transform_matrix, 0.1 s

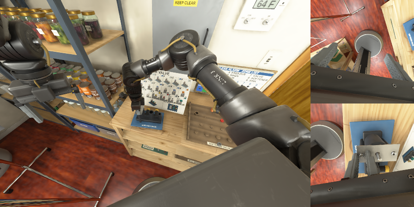R 547 -66 977, 0 0 -100, 95 -32 0, 17. L 436 196 1232, -10 11 -99, 25 -96 -13, 110. Head -20 48. Camera 124 -27 1513, 63 -23 -74, -34 -94 0
right matrix: 0.316 0.949 0.000 0.547 0.949 -0.316 0.000 -0.066 0.000 0.000 -1.000 0.977; gripper: 0.017
left matrix: 0.964 0.248 -0.096 0.436 0.257 -0.961 0.105 0.196 -0.066 -0.126 -0.990 1.232; gripper: 0.110
head: -0.349 0.838

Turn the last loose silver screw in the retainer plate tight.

right matrix: -0.183 0.983 0.000 0.546 0.983 0.183 0.000 -0.066 0.000 0.000 -1.000 0.977
left matrix: 0.964 0.248 -0.095 0.436 0.257 -0.961 0.105 0.196 -0.066 -0.126 -0.990 1.232
